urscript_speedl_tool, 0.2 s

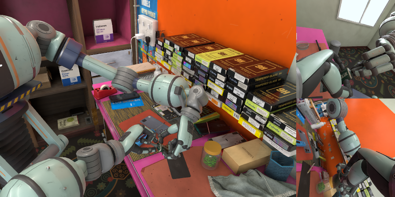R 15 481 488, 75 62 22, 20 -54 82, 4, tips 15 34 125, 16 62 125, 7 45 67, -10 41 59. L 37 509 495, -76 65 -9, -23 -13 96, 18, tips 16 -24 107, 17 -69 108, 6 -45 63, -10 -43 55. Camera 671, 0 53 85, 100 0 0

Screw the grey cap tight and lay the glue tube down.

speedl(in_tool([0.000, 0.000, 0.000, 0.00, 0.00, 0.00]), a=5) # right
rq_move(244) # right
set_thumb([0.000, 0.000, 0.000]) # right
set_index([0.001, -0.006, 0.000]) # right
set_middle([0.000, 0.000, 0.000]) # right
set_ring([0.000, 0.000, 0.000]) # right
speedl(in_tool([0.000, 0.000, 0.000, 0.00, 0.00, 0.00]), a=5) # left
rq_move(247) # left
set_thumb([0.000, 0.000, 0.000]) # left
set_index([0.000, 0.000, 0.000]) # left
set_middle([0.000, 0.000, 0.000]) # left
set_ring([0.000, 0.000, 0.000]) # left
